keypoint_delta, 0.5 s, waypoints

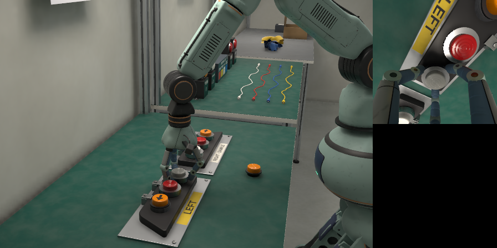R -12 524 1024, 0 100 1, -98 0 22, 51, tips 0 -31 146, 29 15 146, -31 19 146. Base. Camera 1368, 1 34 94, 100 -1 0

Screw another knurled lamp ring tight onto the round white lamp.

R500499500463500470536500530t500525489i465483481m534479481
